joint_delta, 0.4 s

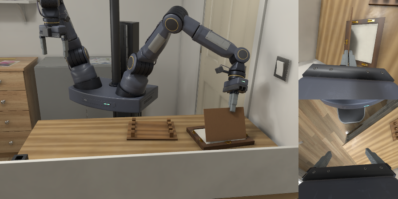R joints -28 14 9 92 -18 88 40, 369 -77 308, 0 0 -100, 0 100 0, 110. L joints 48 28 -52 79 58 70 12, 239 699 131, 52 4 -86, -69 -57 -44, 2. Torso joints 523. Base. Camera 1299 786 547, -86 -37 -35, -40 92 2

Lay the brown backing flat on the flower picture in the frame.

L488498498512497477493498 B500500500
